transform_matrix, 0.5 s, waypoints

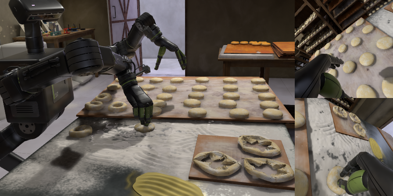R 447 -108 26, 0 0 -100, 69 -72 0, 0, tips 15 36 124, 17 56 125, 6 43 74, -10 40 66, -21 39 60. L 531 185 165, 0 0 -100, -100 0 0, 96, tips 15 12 123, 21 -106 124, 4 -106 125, -13 -107 122, -28 -104 102. Base. Camera 581 -1096 439, -11 95 -31, 99 11 -4
right matrix: 0.719 0.695 0.004 0.447 0.695 -0.719 0.005 -0.108 0.006 -0.001 -1.000 0.026; gripper: 0.000; thumb: 0.015 0.036 0.124; index: 0.017 0.056 0.125; middle: 0.006 0.043 0.074; ring: -0.010 0.040 0.066; little: -0.021 0.039 0.060
left matrix: 0.001 -1.000 -0.003 0.531 -1.000 -0.001 0.000 0.185 0.000 0.003 -1.000 0.165; gripper: 0.096; thumb: 0.015 0.012 0.123; index: 0.021 -0.106 0.124; middle: 0.004 -0.106 0.125; ring: -0.013 -0.107 0.122; little: -0.028 -0.104 0.102
base: 0.000 0.000 0.000

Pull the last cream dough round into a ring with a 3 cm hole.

right matrix: 0.719 0.695 0.002 0.446 0.695 -0.719 0.008 -0.108 0.006 -0.004 -1.000 -0.001; index: 0.016 0.057 0.125; middle: 0.006 0.043 0.075; ring: -0.010 0.041 0.066; little: -0.021 0.040 0.060
left matrix: 0.001 -1.000 -0.002 0.530 -1.000 -0.001 0.001 0.185 -0.001 0.002 -1.000 0.166
